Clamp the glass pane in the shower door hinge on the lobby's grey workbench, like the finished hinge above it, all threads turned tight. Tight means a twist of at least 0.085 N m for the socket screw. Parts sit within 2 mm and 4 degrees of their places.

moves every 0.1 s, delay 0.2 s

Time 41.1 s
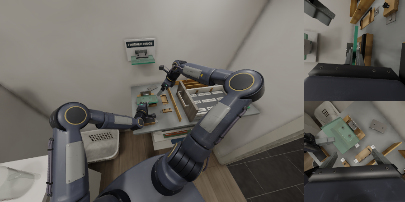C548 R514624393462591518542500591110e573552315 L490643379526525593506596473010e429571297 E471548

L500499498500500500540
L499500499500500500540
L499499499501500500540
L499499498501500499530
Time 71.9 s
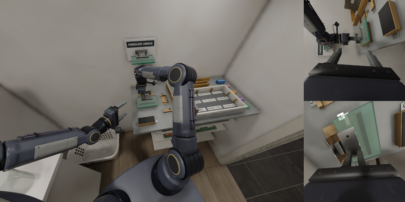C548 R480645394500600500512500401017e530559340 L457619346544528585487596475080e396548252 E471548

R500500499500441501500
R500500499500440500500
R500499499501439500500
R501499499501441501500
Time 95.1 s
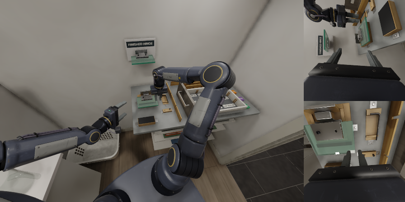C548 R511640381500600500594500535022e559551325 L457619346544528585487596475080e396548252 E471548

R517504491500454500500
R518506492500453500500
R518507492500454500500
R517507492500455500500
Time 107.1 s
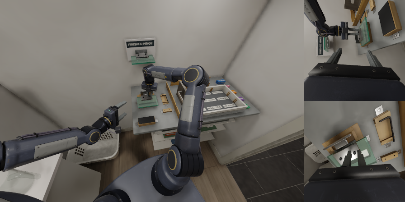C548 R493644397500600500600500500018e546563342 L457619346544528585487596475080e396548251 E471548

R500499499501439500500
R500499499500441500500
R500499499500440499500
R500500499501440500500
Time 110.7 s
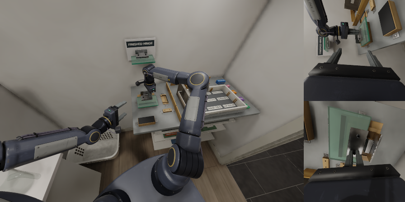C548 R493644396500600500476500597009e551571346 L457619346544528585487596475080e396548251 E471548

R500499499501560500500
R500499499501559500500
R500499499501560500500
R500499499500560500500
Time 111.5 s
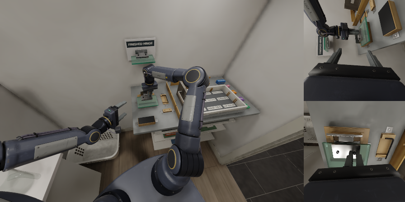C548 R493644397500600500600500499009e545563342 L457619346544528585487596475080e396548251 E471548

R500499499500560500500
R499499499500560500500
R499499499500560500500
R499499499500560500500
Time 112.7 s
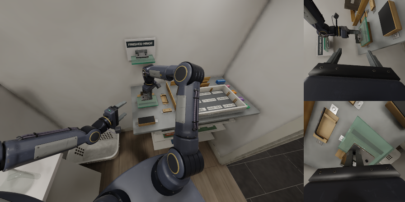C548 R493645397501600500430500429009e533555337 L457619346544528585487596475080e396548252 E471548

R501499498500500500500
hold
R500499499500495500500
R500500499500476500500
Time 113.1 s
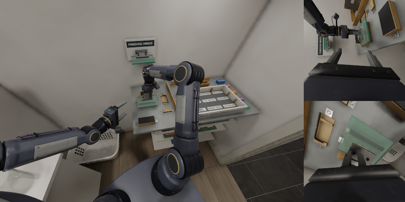C548 R493644396500600500428500431018e534555336 L457619346544528585487596475080e396548251 E471548

R500500499500454500500
R501499499500442500500
R500499499500441500500
R500499499500441500500
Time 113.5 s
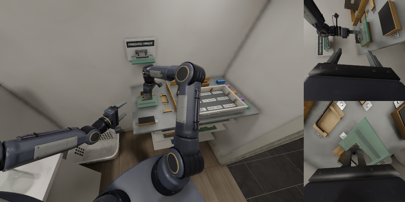C548 R493644396500600500484500401018e537556338 L457619346544528585487596475080e396548251 E471548

R500499499500440500500
R501499499500440500500
R500500499500440500500
R500499499500440500500
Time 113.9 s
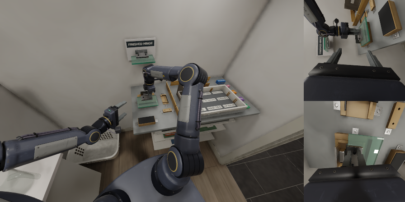C548 R493644396500600500556500417018e541559340 L457619346544528585487596475080e396548251 E471548

R500499499500440500500
R500499499500441500500
R500500499500441500500
R500499498500441500500
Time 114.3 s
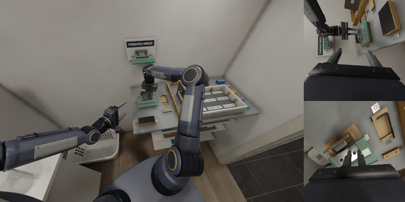C548 R493645397500600500600500500018e544563342 L457619346544528585487596475080e396548251 E471548

R500499498500441500500
R500499499500441500500
R500500499500440500500
R500499499500440500500
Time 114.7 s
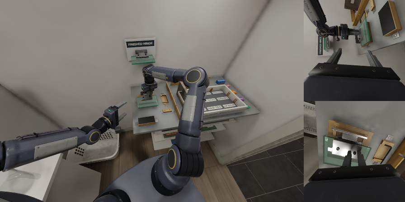C548 R493645396501600500573500568018e548566344 L457619346544528585487596475080e396548251 E471548

R500499499500440500500
R500499499500440500500
R500499499500441500500
R500499498500441500500
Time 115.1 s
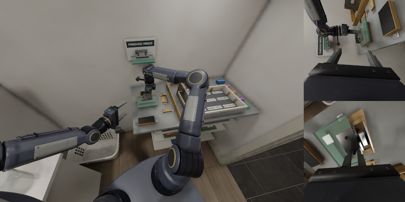C548 R493645397500600500495500600018e551570345 L457619346544528585487596475080e396548251 E471548

R500500499500441500500
R500500499500440500500
R500499499500441500500
R500499499500440500500
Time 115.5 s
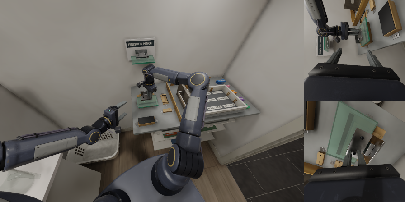C548 R493645396500600501415500553018e553574347 L457619346544528585487596475080e396548251 E471548

R501499499500441499500
R500499499500440499500
R500499498500443500500
R500499499500464500500
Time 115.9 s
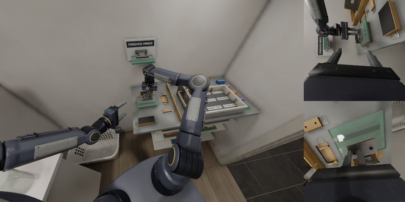C548 R493645396500600500402500481018e555578349 L457619346544528585486596475080e396548251 E471548

hold
hold
R500499498500500500500
hold
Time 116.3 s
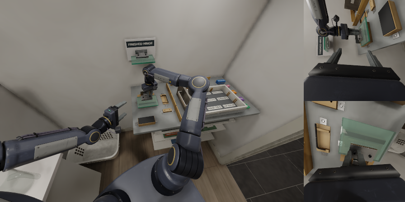C548 R493645396500600500413500451018e555580349 L457619346544528585487596475080e396548251 E471548

R500499499500500500482
hold
hold
hold
hold
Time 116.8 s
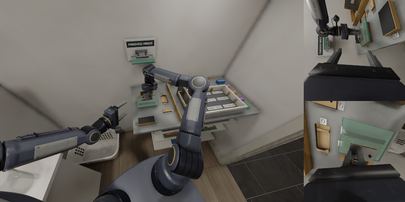C548 R493645397500600500413500451018e555580349 L457619346544528585487596475080e396548251 E471548

hold
R500499498500504500500
R500499498500524500500e499500501
R500499498500546500500
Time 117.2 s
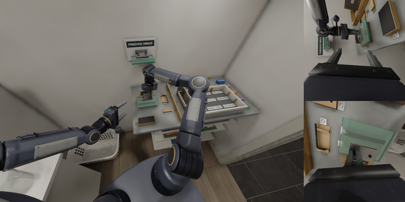C548 R493645397500600500412500453009e555580349 L457619346544528585487596475080e396548251 E471548

R500499498500557500500
R500499498500560500500
R500499498500559500500
R500499498500560500500
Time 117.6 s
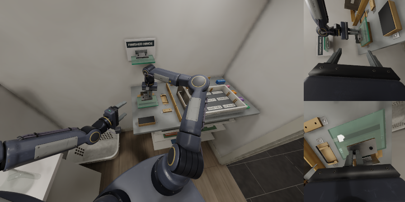C548 R493645396500600500403500524009e554577348 L457619346544528585486596475080e396548252 E471548

R500499498500559500500
R499499498500559500500
R499499498500559500500
R499499498500560500500
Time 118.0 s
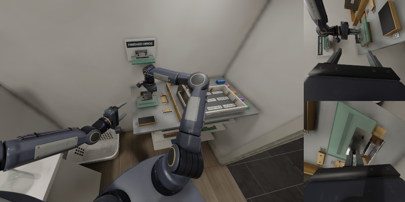C548 R493645396500600500455500589009e552573346 L457619346544528585486596475080e396548252 E471548

R499499498500560500500
R499499498500560500500
R499499499500559500500
R499499499500561500500
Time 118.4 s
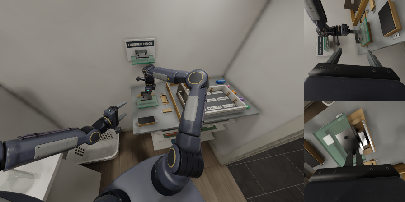C548 R493645396500600500538500593009e549569345 L457619346544528585486596475080e396548252 E471548

R499499499500560500500
R500499499501560500500
R500499499501558500500
R500499499500560500500
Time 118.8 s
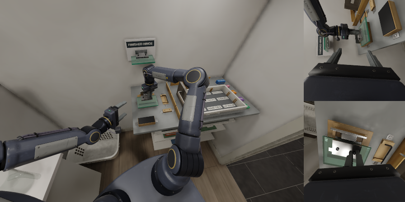C548 R493645396500600500595500531009e546565343 L457619346544528585486596475080e396548252 E471548

R500499499500561500500
R500499499500560499500
R500499499500559499500
R500499499500560500500
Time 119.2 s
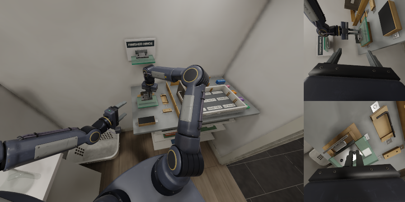C548 R493645396500600500585500448009e543561341 L457619346544528585487596475080e396548252 E471548

R500499499500560500500
R500499499500559500500
R500499499500560500500
R500499499500560499500
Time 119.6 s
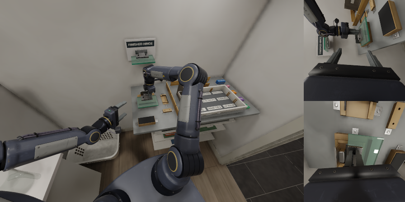C548 R493645396500600500506500400009e539558339 L457619346544528585487596475080e396548252 E471548

R500499498500559499500
R500499498500556500510
R500499498500536500508
R500499498500514500500
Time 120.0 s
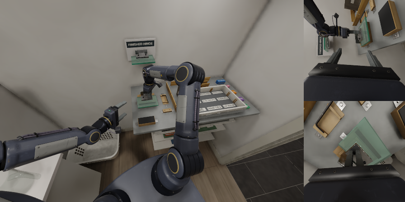C548 R493645396500600500432500427009e534555337 L457619346544528585487596475080e396548252 E471548

hold
hold
hold
R500499499500496500500
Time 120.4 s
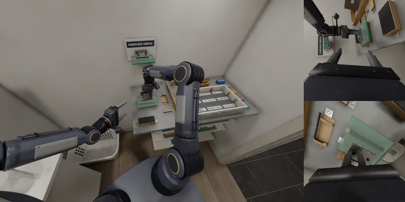C548 R493645396500600500428500431017e534555337 L457619346544528585487596475080e396548252 E471548

R500499499500476500500
R500499499500454500500
R501499500500443500500
R501499499500440500500
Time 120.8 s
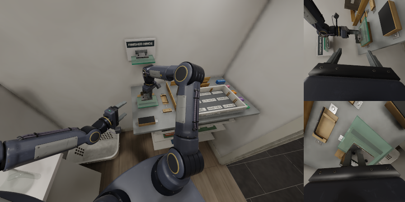C548 R493645396500600500454500411017e535556338 L457619346544528585487596475080e396548252 E471548

R500499499500440500500
R500500498500440500500
R500500499500439500500
R500500499500439500500
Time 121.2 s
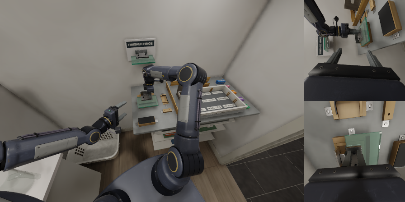C548 R493645396501600500546499411017e540559339 L457619346544528585487596475080e396548252 E471548

R500499499500439501500
R500499499500440501500
R501499499500440500500
R500499499500441500500
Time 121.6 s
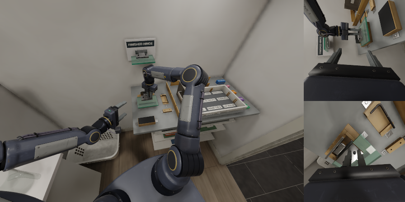C548 R493645396500600500598500478017e544562341 L457619346544528585487596475080e396548252 E471548

R500499499500440500500
R500499499500440500500
R500499499500441500500
R500499498500440500500
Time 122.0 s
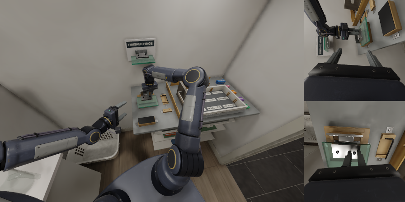C548 R493645396500600500586500550017e547566343 L457619346544528585487596475080e396548252 E471548

R500499499500440501500
R500499499500440501500
R500500499500441500500
R500500498500440500500
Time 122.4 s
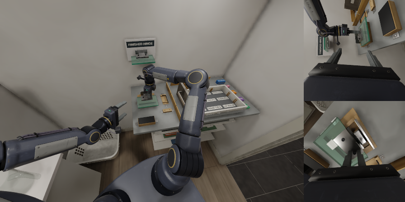C548 R493645396500600500518500598017e550569345 L457619346544528585487596475080e396548252 E471548

R500499498500440500500
R500499499500441500500
R500499499500441500500
R500499499500440500500
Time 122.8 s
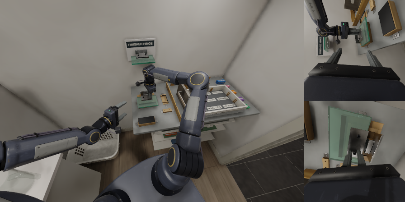C548 R493645396500600500437500577017e553574347 L457619346544528585487596475080e396548252 E471548

R500499499500439500500
R500499499500440500500e504514505
R500499499500440500500
R500500499500444500500
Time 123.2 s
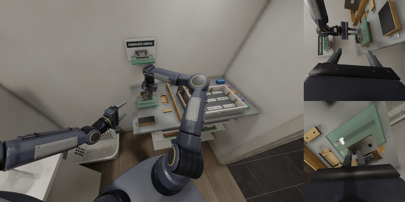C548 R493645396500600500400500493017e555578348 L457619346544528585486596475080e396548252 E471548

R500499499500463500500
hold
hold
hold
